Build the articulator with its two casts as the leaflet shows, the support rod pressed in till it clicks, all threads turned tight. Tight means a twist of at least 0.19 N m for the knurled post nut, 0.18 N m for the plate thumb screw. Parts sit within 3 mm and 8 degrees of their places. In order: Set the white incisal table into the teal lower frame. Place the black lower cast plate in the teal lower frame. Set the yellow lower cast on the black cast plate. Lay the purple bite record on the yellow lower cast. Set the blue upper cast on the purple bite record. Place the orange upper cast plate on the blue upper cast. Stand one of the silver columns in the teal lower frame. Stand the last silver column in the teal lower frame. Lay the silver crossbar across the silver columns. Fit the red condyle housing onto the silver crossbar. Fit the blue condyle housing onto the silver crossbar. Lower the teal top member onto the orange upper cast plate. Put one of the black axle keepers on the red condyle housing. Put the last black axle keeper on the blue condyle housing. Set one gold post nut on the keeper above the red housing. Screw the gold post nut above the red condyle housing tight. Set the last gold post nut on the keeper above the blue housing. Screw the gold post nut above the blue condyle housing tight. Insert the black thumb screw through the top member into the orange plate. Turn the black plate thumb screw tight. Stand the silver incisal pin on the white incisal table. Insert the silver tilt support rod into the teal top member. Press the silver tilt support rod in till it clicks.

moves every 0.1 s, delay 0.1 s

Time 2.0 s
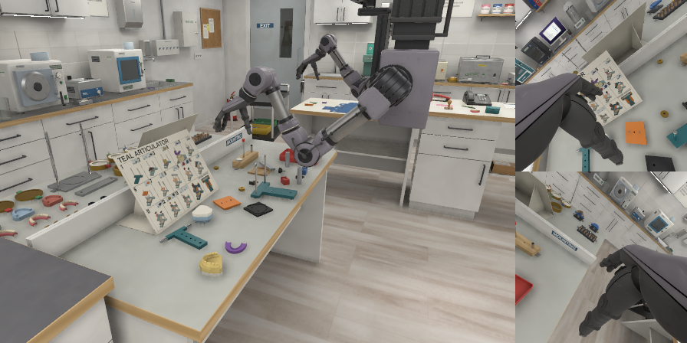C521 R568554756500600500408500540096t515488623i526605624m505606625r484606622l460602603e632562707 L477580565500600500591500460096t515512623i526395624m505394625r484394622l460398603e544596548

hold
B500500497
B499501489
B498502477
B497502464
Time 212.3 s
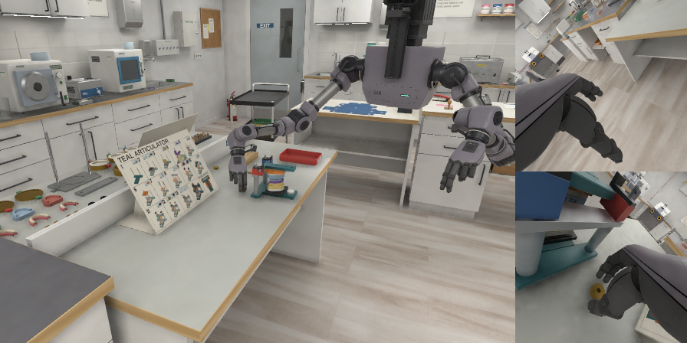C521 R480654599500600498511498401041t515519624i523575625m505575625r489540566l473537559e546593658 L653605501500600500576500565096t515510624i526397625m505396625r489460566l473463559e728599559

Rt500505500i500495500m500495500
Rt500508500i499492500m500492500
Rt500510500i499490500m500490500
Rt500511500i499489500m500489500
Rt500502500i500499500m500499500
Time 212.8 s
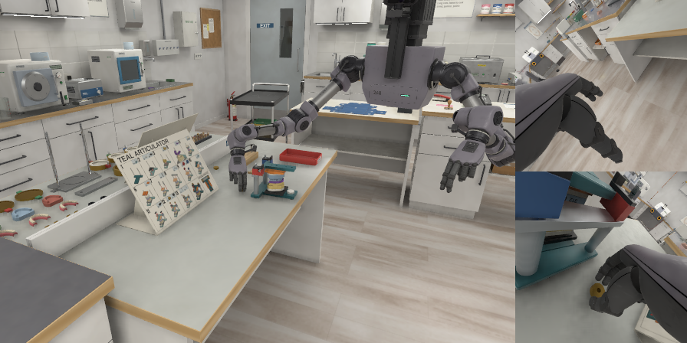C521 R480654599500600498511498401024t515527624i522567625m505566625r489540566l473537559e546593658 L653605501500600500576500565096t515510624i526397625m505396625r489460566l473463559e728599559

Rt500506498i500498499m500498498r500500498l500501499
Rt501511496i500497498m500496497r500500497l500500497
Ri500495499m500494498
Rt501511497i500494499m500493498r500500497l500500498
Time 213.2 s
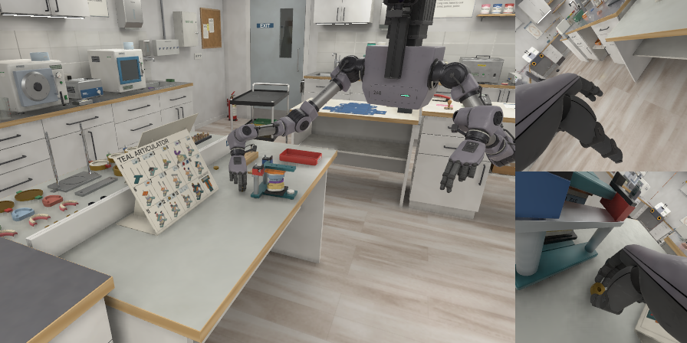C521 R481654599500600498511498401020t515530624i522565625m505566625r489540564l473538557e546593658 L653605501500600500576500565096t515510624i526397625m505396625r489460566l473463559e728599559

Rr500500497l500500498
Rl500500498
Rr500500497l500500498
hold
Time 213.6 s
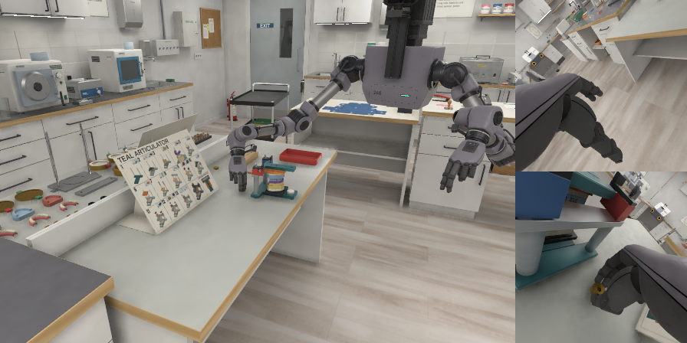C521 R481654599500600498511498401019t515530624i522564625m505565625r489540561l473537555e546593658 L653605501500600500576500565096t515510624i526397625m505396625r489460566l473463559e728599559

Rr500501497l500501498
hold
R499500500
Rr500501498l500501498
hold
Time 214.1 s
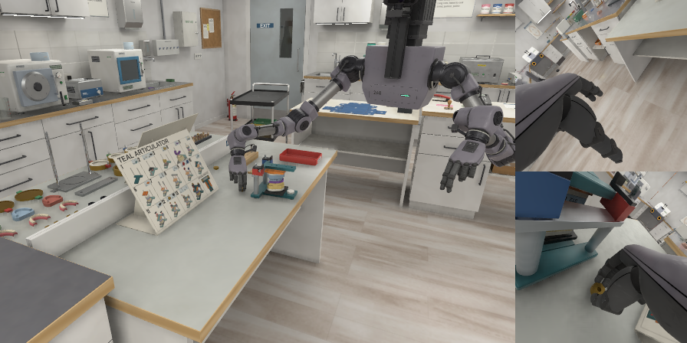C521 R480654599500600498511498401019t515530624i522564625m505565625r488542557l473539552e546593658 L653605501500600500576500565096t515510624i526397625m505396625r489460566l473463559e728599559

hold
R500486500
R500472500
R499459500
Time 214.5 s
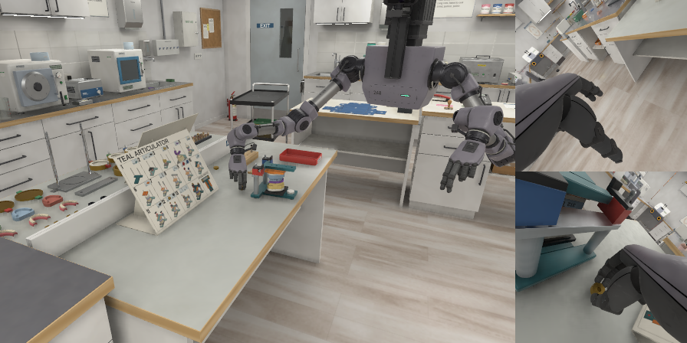C521 R480646599500600498511498401019t515530624i522564625m505565625r488542556l472539551e546593660 L653605501500600500576500565096t515510624i526397625m505396625r489460566l473463559e728599559

R500454500i500494498r500501500l500501500
R500449500t500512497m500493498
R500446500
R503443497498496498500
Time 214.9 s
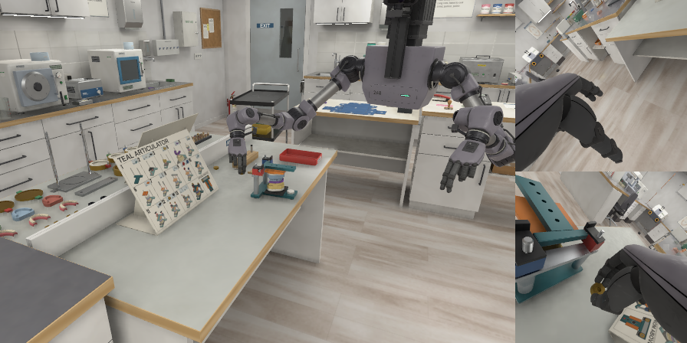C521 R480628599500600498511498401019t515530624i522563625m505565625r488543556l472540551e543591664 L653605501500600500576500565096t515510624i526397625m505396625r489460566l473463559e728599559

R507443492495491497500
R515457486491482496500
R522474479487474494500
R526491477485471493500
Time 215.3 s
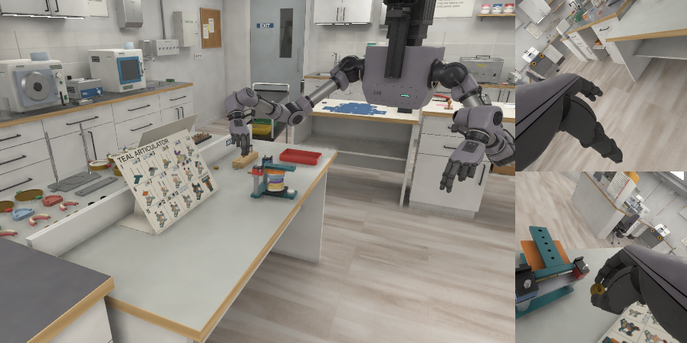C521 R486610593506599487533486407019t515530624i522563625m505565625r488543556l472540551e539585662 L653605501500600500576500565096t515510624i526397625m505396625r489460566l473463559e728599559

R524499477484472493500
R518511483488479495500
R511517489493487497500
R505513495
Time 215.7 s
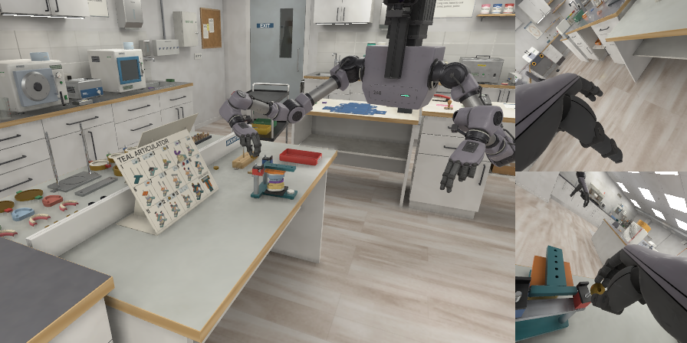C521 R495612585520595475558468425019t515530624i522563625m505565625r488543556l472540551e538580653 L653605501500600500576500565096t515510624i526397625m505396625r489460566l473463559e728599559

hold
R500500500500500500500
hold
R500501500t502512496
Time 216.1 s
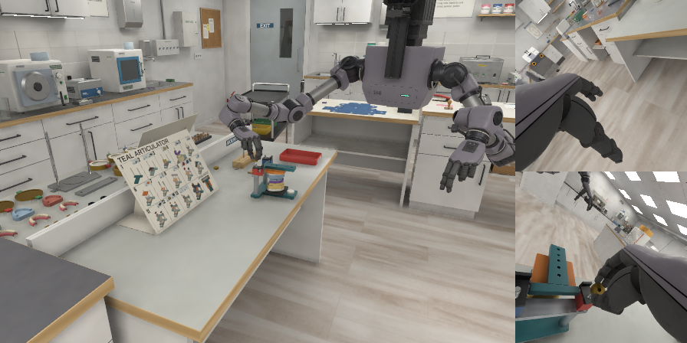C521 R495613585520594474559467426019t515530624i522563625m505565625r488543556l472540551e538580652 L653605501500600500576500565096t515510624i526397625m505396625r489460566l473463559e728599559

R500502500
R500504500499500501500
hold
R500502500
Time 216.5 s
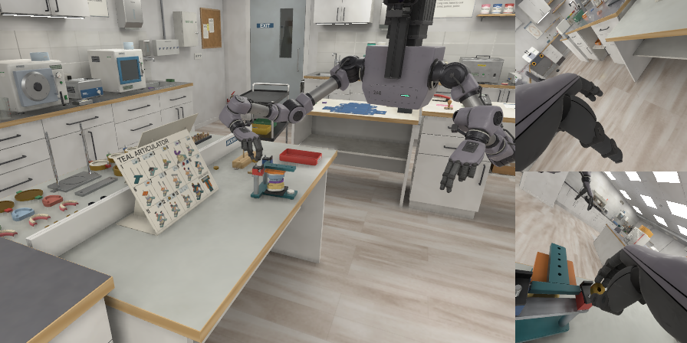C521 R495615585520594473559467427019t515530624i522563625m505564625r488543556l472540551e538581653 L653605501500600500576500565096t515510624i526397625m505396625r489460566l473463559e728599559

R501500498
R502501497
R502501498501500501500
R501502499502500502500
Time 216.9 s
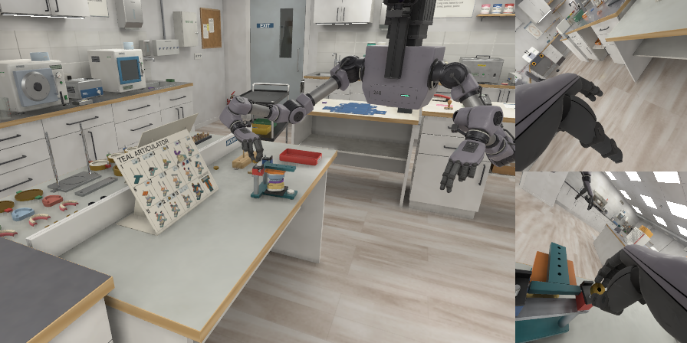C521 R496615584519595474560468426019t515530624i522563625m505564625r488543556l472540551e539581652 L653605501500600500576500565096t515510624i526397625m505396625r489460566l473463559e728599559

R502502498507500505500
R503501496511500508500
R503500495515500512500
R503501496516500513500
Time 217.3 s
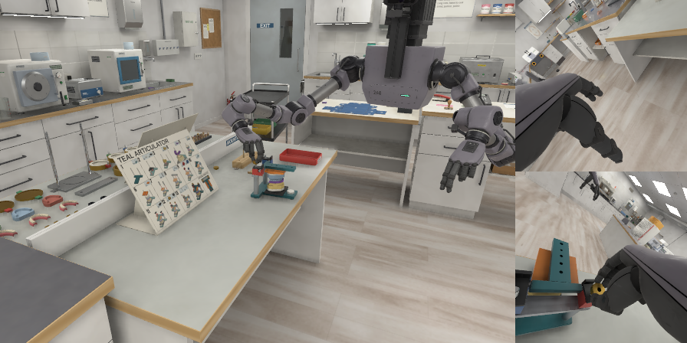C521 R496616583508599488562485423019t515530624i522563625m505564625r488543556l472540551e542583648 L653605501500600500576500565096t515510624i526397625m505396625r489460566l473463559e728599559

R502500497511500509500
hold
hold
hold
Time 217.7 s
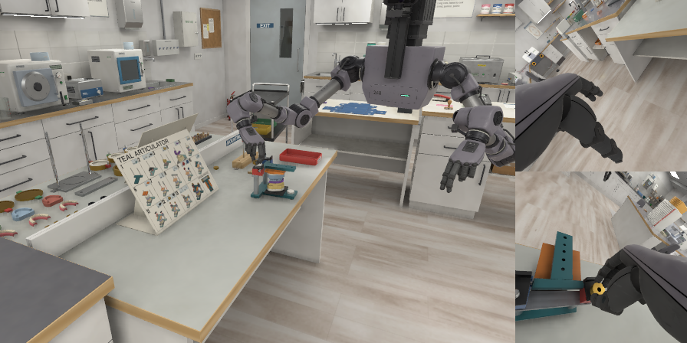C521 R496616583500600497563498422019t515530624i522563625m505564625r488543556l472540551e544584644 L653605501500600500576500565096t515510624i526397625m505396625r489460566l473463559e728599559

R500502500500500499500
R500504500
R500504500
R501503501
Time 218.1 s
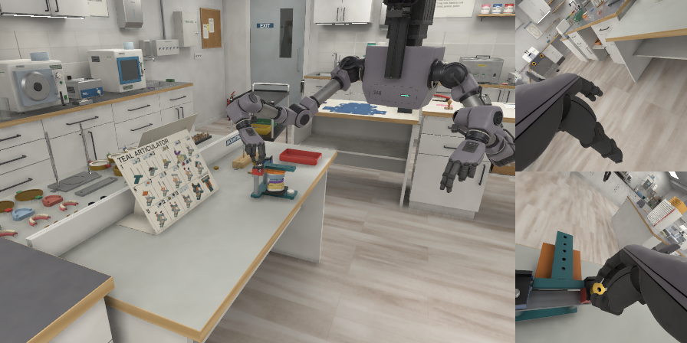C521 R496617583501600497563497422019t515530624i522563625m505564625r488543556l472540551e544584644 L653605501500600500576500565096t515510624i526397625m505396625r489460566l473463559e728599559

R500502501
R500501501500503499500
R501501500501519499500
R501501500501538500500
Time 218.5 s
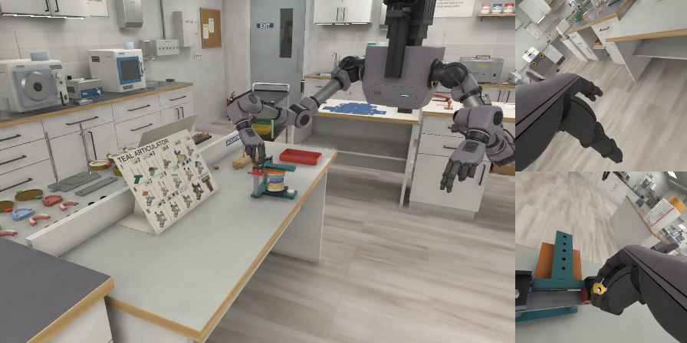C521 R496618583501600498554497416019t515530624i522563625m505564625r488543556l472540551e545586646 L653605501500600500576500565096t515510624i526397625m505396625r489460566l473463559e728599559

R502501500500551501500
R502501500499558500500
R501501499499559500500i500495499m500492497
R501501499500560500500
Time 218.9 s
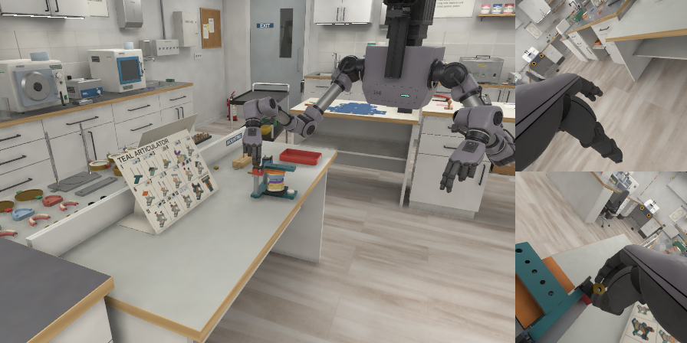C521 R497618583499600498479498402019t515530623i522563625m505565625r488543556l472540551e557601655 L653605501500600500576500565096t515510624i526397625m505396625r489460566l473463559e728599559

R501501499500560500500
R501501499500560501500
R500501499501560501500
R500501499501561500500t501511498
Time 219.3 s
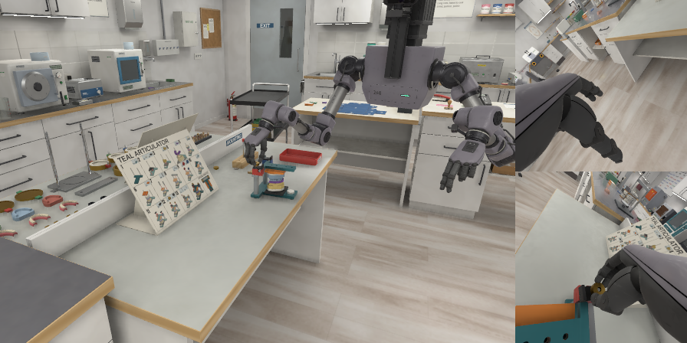C521 R497618582498600498412498453019t515530623i522564625m505565625r488543556l472540551e574607642 L653605501500600500576500565096t515510624i526397625m505396625r489460566l473463559e728599559

R500501499501559500500
R500501499501560500500
R500501499501559500500
R500501500501560500500
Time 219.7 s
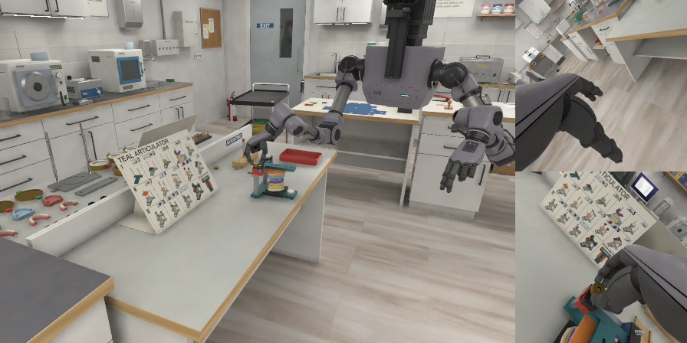C521 R496618582498600500411498545019t515530624i522564625m505565625r488543556l472540551e576598626 L653605501500600500576500565096t515510624i526397625m505396625r489460566l473463559e728599559

R500501500502555500500
R500500500502548500500
R500500500501530500500
hold
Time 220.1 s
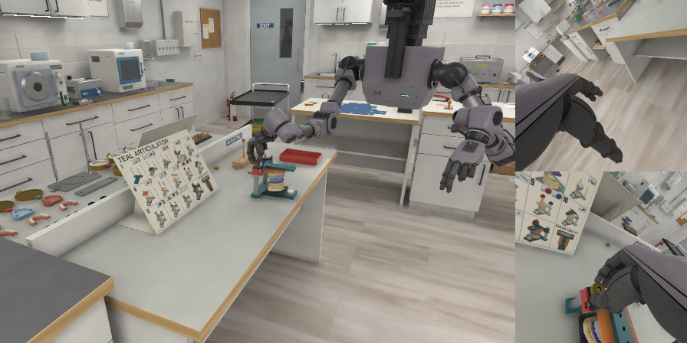C521 R496618582499600503447497585019t515530624i522564625m505565625r488543556l472540551e568582616 L653605501500600500576501565096t515510624i526397625m505396625r489460566l473463559e728599559

hold
hold
R501496501499500500500t500508498i500496499m500494498
R501491501499496500500t500503499i500499499m500498499
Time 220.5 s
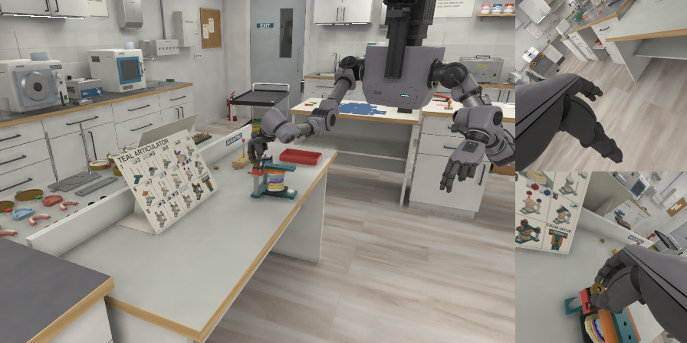C521 R496617582499600502449498586019t515530624i522564625m505565625r488543556l472540551e567582616 L653605501500600500576500565096t515510624i526397625m505396625r489460566l473463559e728599559

R500492501499482500500t500499500i500500499m500501500
R500497500499465500500i500502501
R501501500500454500500t500495501i500503501m500503501r500499504l500499503
R501500500500447500500i500502501r500498506l501498505
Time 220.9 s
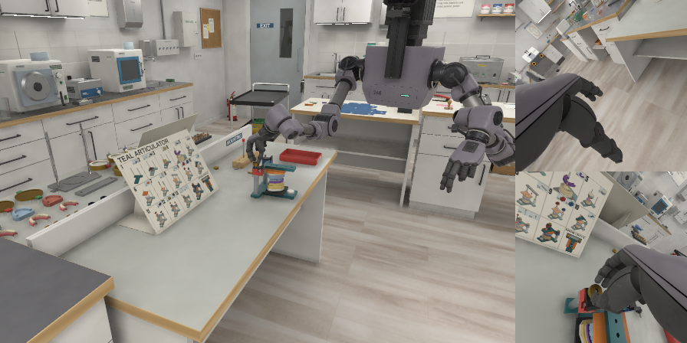C521 R496615582499600500413499549021t515529624i522565625m505565625r488542558l472539553e573592622 L653605501500600500576500565096t515510624i526397625m505396625r489460566l473463559e728599559

R501499501500445500500t500498500m500501500r500497507l501498506
R501499501500444501500i500501500r500499505l500499505
R500500501500444501500r500499504
R500500500500444500500l500500502
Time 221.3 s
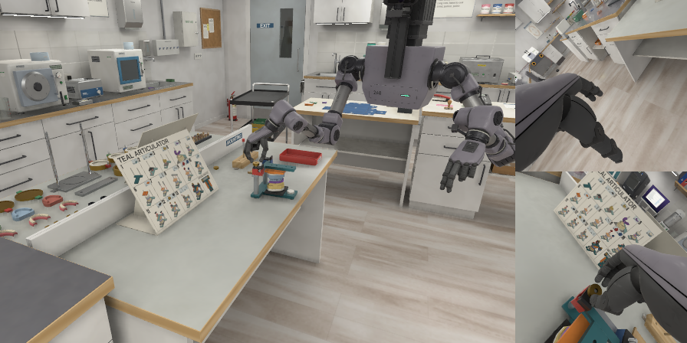C521 R496615582498600500402498481023t515528624i522566625m505566625r489540564l473538558e576604635 L653605501500600500576500565096t515510624i526397625m505396625r489460566l473463559e728599559

R500500500500444500500
R500500500500445500500
R500500501499444499500
R500500501499444498500
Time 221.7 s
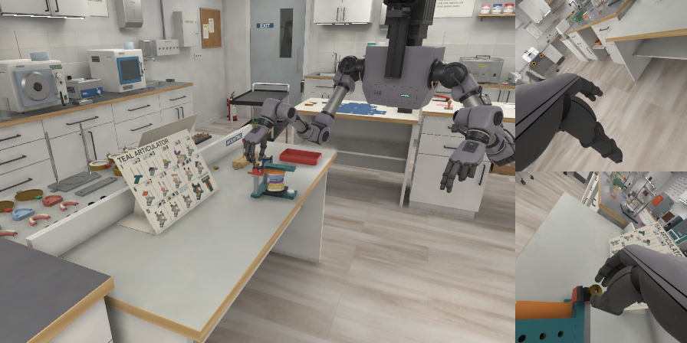C521 R497615582498600499445499416023t515528624i522566625m505566625r489540566l473538559e564605650 L653605501500600500576500565096t515510624i526397625m505396625r489460566l473463559e728599559

R500499501500443499500
R499499501500444499500
R499499501500445498500
R499500501500445498500
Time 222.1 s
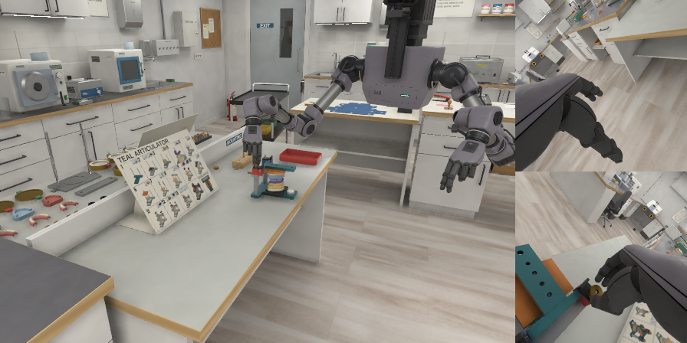C521 R497615583499600499523499403023t515528624i522566625m505566625r489540566l473538559e549593651 L653605501500600500576500565096t515510624i526397625m505396625r489460566l473463559e728599559

R499501501499449499500
R499502501500455499500
R500501500500472499500
hold
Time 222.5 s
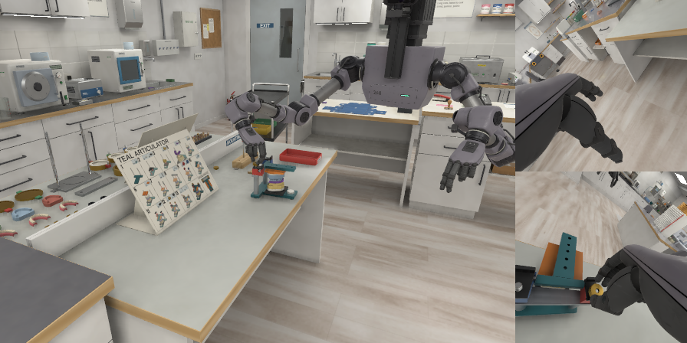C521 R496616583502600499575498433023t515528624i522566625m505566625r489540566l473538559e543577638 L653605501500600500576501565096t515510624i526397625m505396625r489460566l473463559e728599559

hold
hold
R500502500t500501500i500498500m500498500
R500505500500504500500t500504500i500495500m500495500
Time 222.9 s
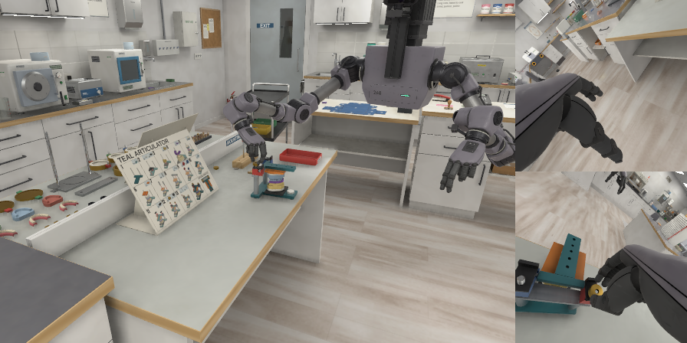C521 R497616583502600499575498434023t515528624i522566625m505566625r489540566l473538559e543577638 L653605501500600500576500565096t515510624i526397625m505396625r489460566l473463559e728599559

R500505500500518500500
R500502500500535500500t500501500i500499500m500500499
R502502500500546500500t500506499i500499499m500499499r500501499l500500499
R502502500500552500500i500498499m500498499r500501498l500500498
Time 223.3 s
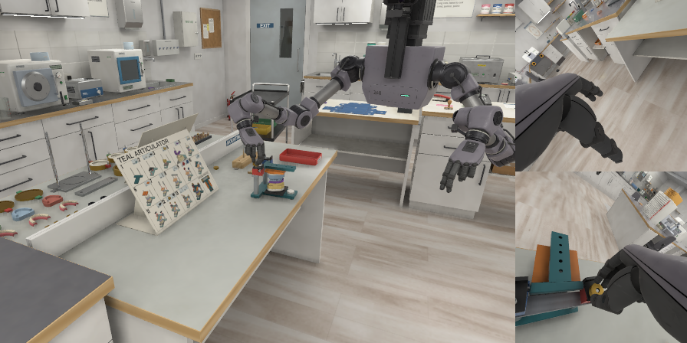C521 R497617583501600499532499405019t514529624i522563625m505564625r489540565l473538559e547589648 L653605501500600500576500565096t515510624i526397625m505396625r489460566l473463559e728599559

R501501500500555500500t501508498i500497499m500496499r500500497
R501501499499555500500m500495499r500500497l500500498
R501501499499556500500t502507498r500500497l500500498
R500501499499555501500r500501498
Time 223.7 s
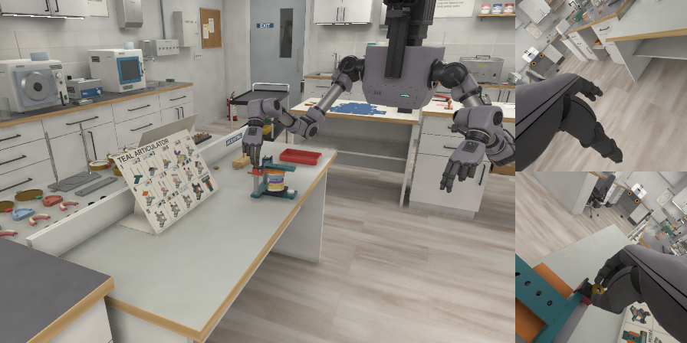C521 R497617582500600499466499406018t514530624i522563625m505564625r489540562l473538556e559603653 L653605501500600500576500565096t515510624i526397625m505396625r489460566l473463559e728599559

R500502499500557501500l500501498
R500502500500556500500
R500501500501556500500
R500501500501556500500
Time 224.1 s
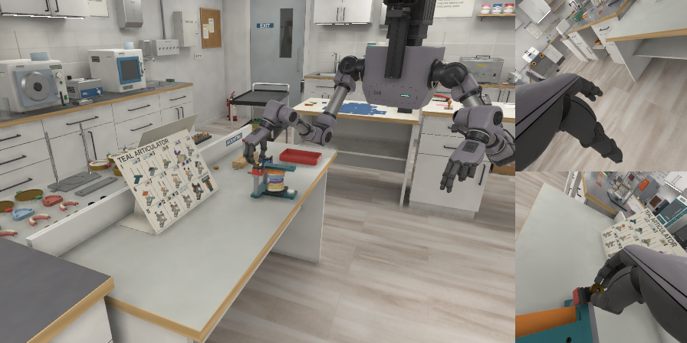C521 R496617582499600499408499460018t515530624i522563625m505564625r488541561l473539555e574606640 L653605501500600500576500565096t515510624i526397625m505396625r489460566l473463559e728599559

R500501500501555501500
R500502500501555501500
R500502500501555500500
R500501500501555500500
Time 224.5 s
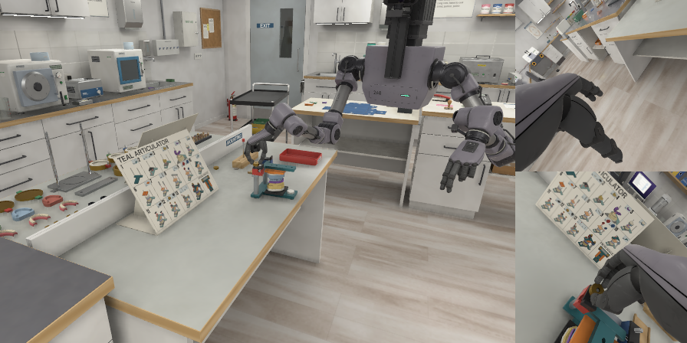C521 R496617582499600500411499546018t515530624i522563625m505564625r488541561l473539554e576597626 L653605501500600500576500565096t515510624i526397625m505396625r489460566l473463559e728599559

R500501500501551500500
R501501501501545500500
R501501501501528500500
hold
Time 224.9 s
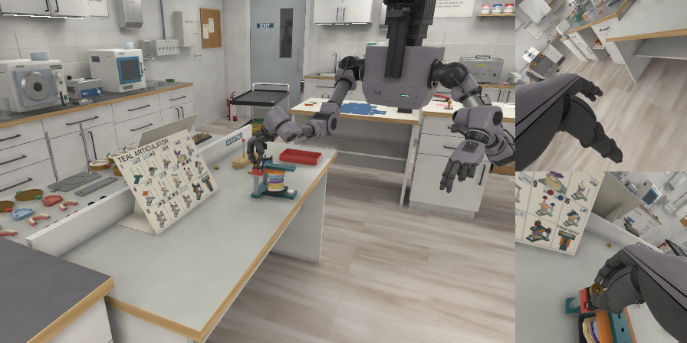C521 R496617582499600502445498584018t516530624i522563625m505564625r488541561l473539554e568584617 L653605501500600500576501565096t515510624i526397625m505396625r489460566l473463559e728599559

hold
R500501501500500500500
hold
R501500500t500505499m500497499
R501497500500499500500t500502500i500499500m500499500
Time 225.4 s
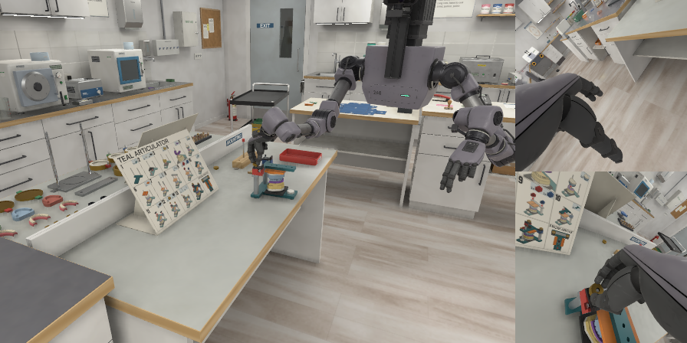C521 R496617582499600502446498584018t516530624i522563625m505563625r488541561l473539554e568583616 L653605501500600500576500565096t515510624i526397625m505396625r489460566l473463559e728599559

R501494500500496500500t500499500i500501500m500501500
R500495500500482500500
R500498500500466500500t500496500i500503500m500504500r500500502l500500501
R501500500500454500500i500503500r500499503l500499503
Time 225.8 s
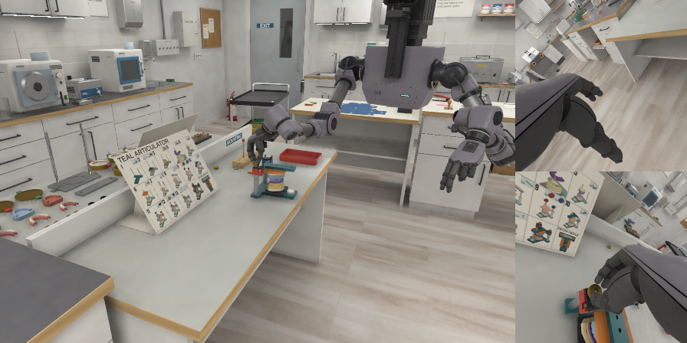C521 R496615582499600501427498568020t516529624i522564625m505564625r488541561l473539555e571589619 L653605501500600500576500565096t515510624i526397625m505396625r489460566l473463559e728599559

R501500500500448500500t499498500r500499504l500499504
R500500500500447500500r500499503
R500500501500445500500r500500502l500500502
R501499501500444500500
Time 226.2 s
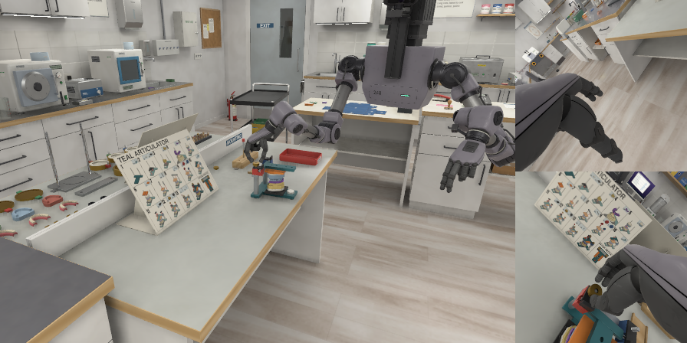C521 R496615582499600500400499499023t515528624i522566625m505567625r489540565l473538559e576602632 L653605501500600500576500565096t515510624i526397625m505396625r489460566l473463559e728599559

R501499501500444500500r500500501l500500501
R500500500499445500500
R500500500499445500500
R500500501500445499500
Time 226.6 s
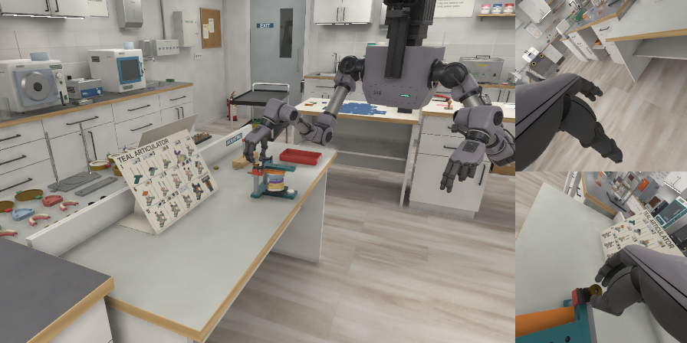C521 R497615582498600499439498421024t515527624i522566625m505567625r489540566l473538559e567606647 L653605501500600500576500565096t515510624i526397625m505396625r489460566l473463559e728599559

R500500501500444499500
R499499501500445499500
R499500501500445498500
R499500501500446498500
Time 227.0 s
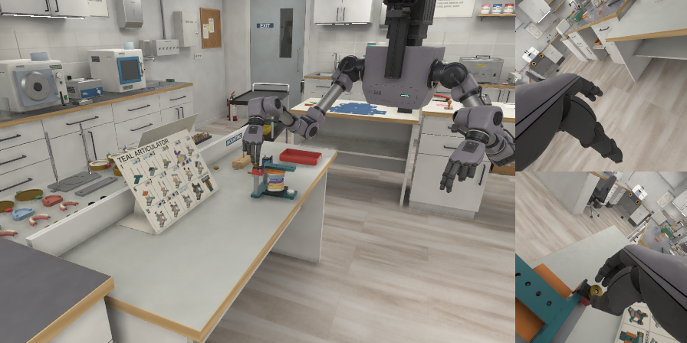C521 R497615582499600500504500400024t515527624i522566625m505567625r489540566l473538559e552597653 L653605501500600500576500565096t515510624i526397625m505396625r489460566l473463559e728599559

R499499501499445498500
R499500501499449499500
R499502501500456499500
R500502500500472500500
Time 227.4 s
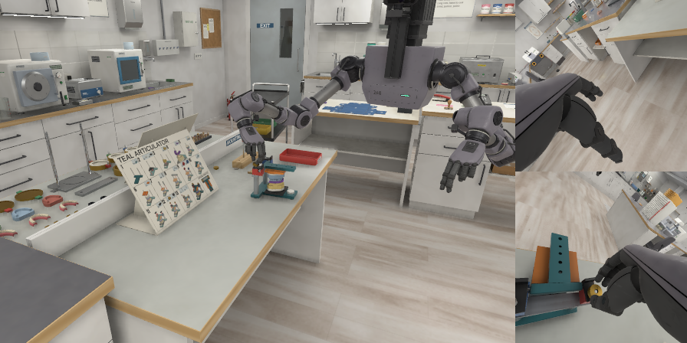C521 R497616583502600499573498431024t515527624i522566625m505567625r489540566l473538559e543581641 L653605501500600500576500565096t515510624i526397625m505396625r489460566l473463559e728599559

R501500500500489500500
hold
R500500500
hold
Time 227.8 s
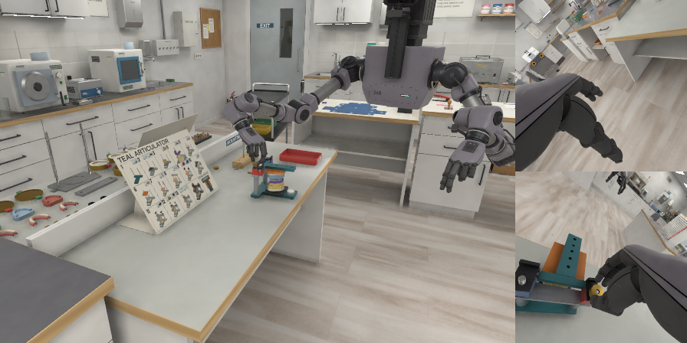C521 R497616583501600499575498434024t515527624i522566625m505567625r489540566l473538559e543578638 L653605501500600500576500565096t515510624i526397625m505396625r489460566l473463559e728599559

hold
R500503500t500501500m500498500
R500505500500504500500t500504500i500496500m500495500
R500504500500518500500
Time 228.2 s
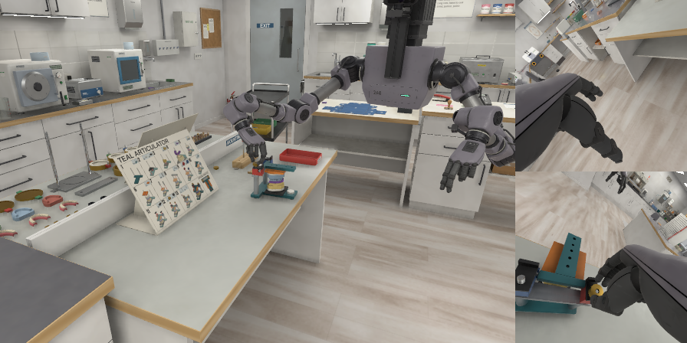C521 R496617583501600499574498433022t515528624i522565625m505565625r489540566l473538559e543578639 L653605501500600500576500565096t515510624i526397625m505396625r489460566l473463559e728599559

R501502500500535500500t500499500m500496500
R502502500500546500500t500501500i500501500m500499500
R502502500500553500500t501507498i500499499m500497498r500500498l500500499
R500501500500555500500i500498499r500500497l500500497
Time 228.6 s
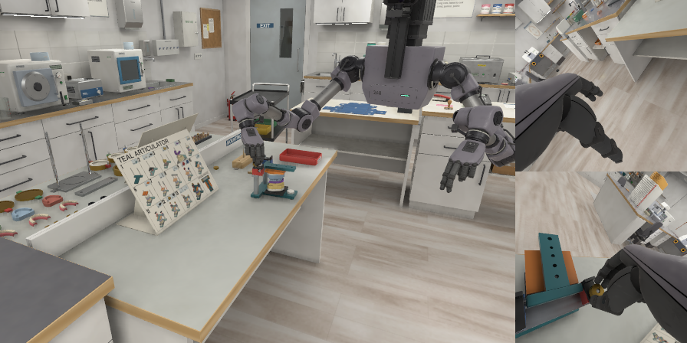C521 R497617583500600499514499401019t514529624i522563625m505564625r489540565l473538559e549594652 L653605501500600500576500565096t515510624i526397625m505396625r489460566l473463559e728599559

R501501499499556500500t502509498i500496499m500495498
R501501499499556500500m500494498r500500497
R501501499499556500500t502506499i500497500m500496499r500500497l500500498
R500501499500555500500r500501498l500501498
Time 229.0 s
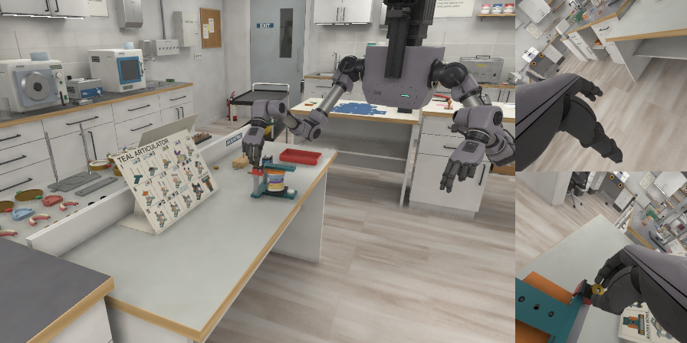C521 R496617582500600499448499415018t514530624i522563625m505563625r489540562l473538556e563605651 L653605501500600500576500565096t515510624i526397625m505396625r489460566l473463559e728599559

R500501500500557500500m500496499
R500501500501556501500
R501501500501556501500
R501501499501555500500
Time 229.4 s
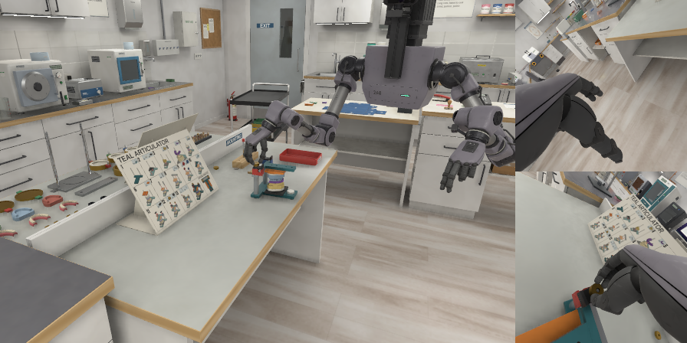C521 R496617582499600499402499479018t515530624i522563625m505563625r489541561l473539555e576605636 L653605501500600500576500565096t515510624i526397625m505396625r489460566l473463559e728599559

R500501500501555500500
R500501500501556500500
R501501500501555501500
R500501500501551500500
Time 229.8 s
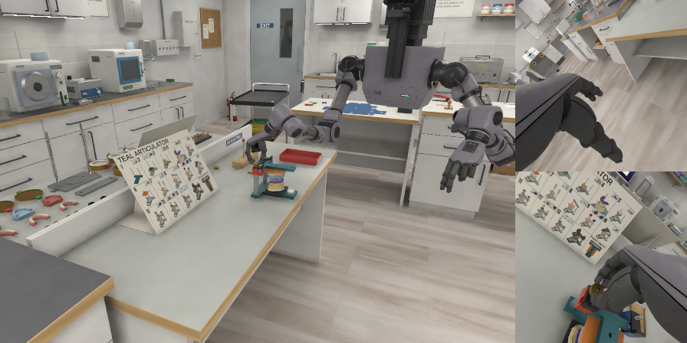C521 R496617582499600500416499553018t515530624i522563625m505563625r489541561l473539555e574594623 L653605501500600500576500565096t515510624i526397625m505396625r489460566l473463559e728599559

R500501500501545500500
R501501501501527500500
hold
hold
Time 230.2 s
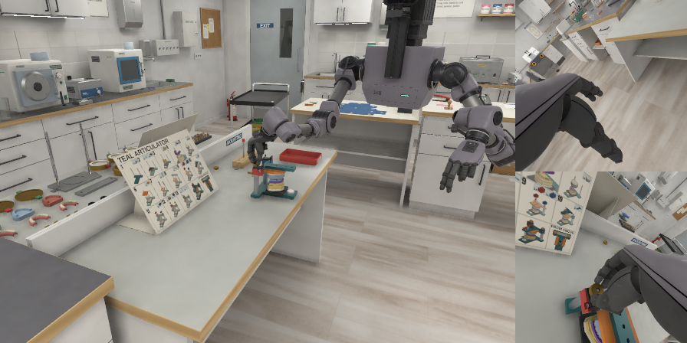C521 R496617582499600502446498584018t516530624i522563625m505562625r489541561l473539555e568583616 L653605501500600500576500565096t515510624i526397625m505396625r489460566l473463559e728599559

Rr500500499
R501501500t500504499i500497499m500498499
R501497500t500501500i500499500m500499500r500501500
R501494500500497500500t500499500i500501500m500501500r500500501
R500495499499482500500
